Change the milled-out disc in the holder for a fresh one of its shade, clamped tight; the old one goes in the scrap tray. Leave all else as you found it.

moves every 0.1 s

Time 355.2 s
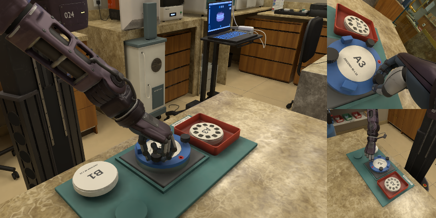C527 R497592369500600500600500505020t513522604i520555605m506554605r492533555l482533550e430499356

Rt506544474i497477490m499479488r500500497l501500498
Rt508546469i497475488m498477486
R501499501500504500500t507545470i498474488m500477487r500500498l501501498
R502500501500521500500t505543472m501479488r500500498
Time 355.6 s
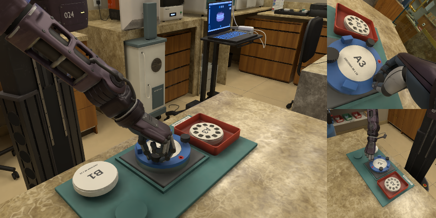C527 R496592369500600500600500503015t516525604i517554605m504551604r492533553l483533548e429499356

R501499502500539500500t502540476i499476489m500482490r500500498l500500498e480536496
R500499501500549500500t501536482i498482493m500485493r500500498l500500498
R500499501500552500500t500529487i499486495m501489495r500500498
R501499501499553499500t498521493i499490497m502492497r500500498l500500498e526514510
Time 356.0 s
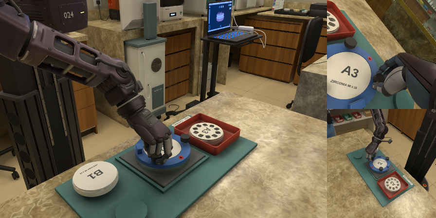C527 R496592369499600500582501443016t514524604i519554605m502551604r492534550l482533545e427511356

R501499501500552499500t497514496i500493498m503495498r500501498
R501500501500553500500t499510497i499495498m501496498l500501498e539501516
R500501502500553501500t502508498i500498499m500497499e548487521
R500500501499552501500t503509498m500496499r500501499e553476527
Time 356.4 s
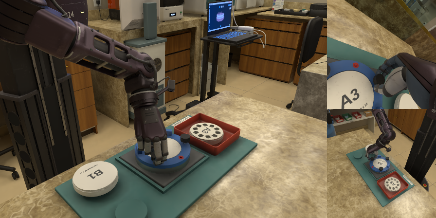C527 R497592369500600501521501402018t509523604i520554605m506554605r492534548l482534543e443512362

R500499501499552500500t505515496i499494498m499492497l500501500e549477530
R500499501499553500500t506525490i498488496m499487494e540482530
R500499501500552500500t507535483i497483493m499482491e534491529
R500499500500553500500t507535482i497483493m499482491r499501500e527495527
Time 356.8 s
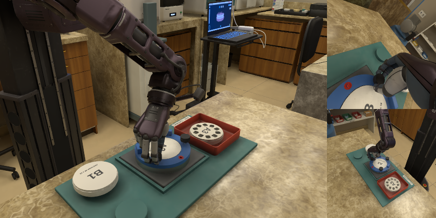C527 R496592369500600501448500414017t510524604i520553605m505553605r492535548l482535543e460504374

R500499501500549500500t507535482i497482493m499481491e523499525
R501498501500531500500t507534484i497483494m500482492r500501499
R500498500500512500500t507531486i497484494m504488494
Rt506526489i497485495m503489495l500500499
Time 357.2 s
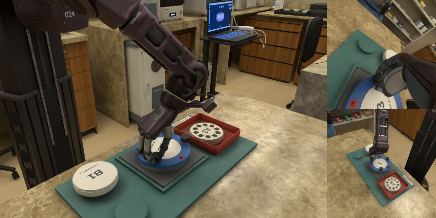C527 R496592370499600501415500447015t511525604i521554605m506551605r492536547l482535543e466505381

R502499498t505520493i497489496m498491496
Rt505515495i497491497m499494497
Rt503508498i499496499m500497499
Rt500501500i501500500m501500500l500500501
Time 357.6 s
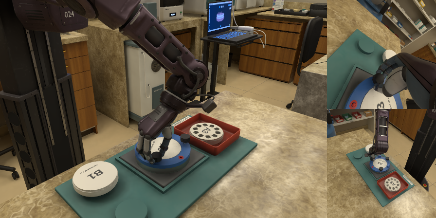C527 R496592370500600501415500447017t510524604i521554605m504552605r492536547l481535542e466505381

Rt500498500i501502500m501502500
Rt500497500i500504500m501504500
Rt501492500i500508500m501509500r500500501l500500501
Rt503493500i499506500m501509500r500497503l501498503
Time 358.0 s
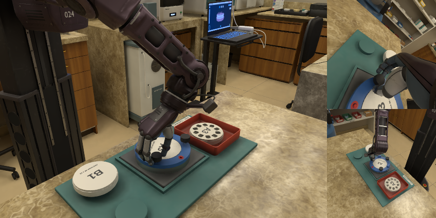C527 R497592369500600501415500447029t510518604i521560605m506559605r492536547l481535544e466505381

Rt502496500i499503500m500506500r500498505l501499503
Rt501500500m500501500r500499503l501498503
R499499502500489500500r500500502l501498503
R499499501500469500500r500500502l501499502e499484497
